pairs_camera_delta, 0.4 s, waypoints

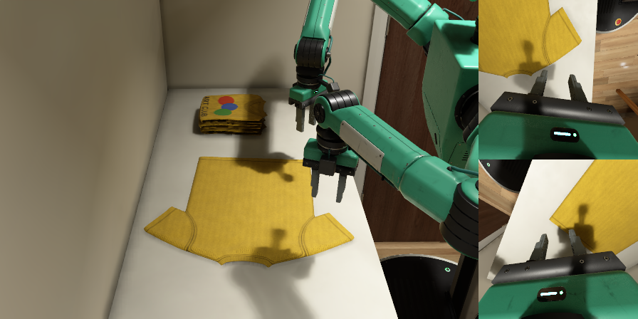R 188 -100 1471, 1 84 54, -70 39 -59, 44. L 195 75 1162, 0 84 54, 94 19 -30, 44. Base. Camera 862, -1 -84 -54

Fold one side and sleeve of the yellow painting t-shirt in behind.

R: position x=+2 y=+45 z=+29 rotation rx=+0.3 ry=+22.3 rz=+14.6 | L: position x=+25 y=+37 z=+61 rotation rx=+0.0 ry=-22.4 rz=-14.3 | base forward=+0 left=+0 turn_left=+0.0
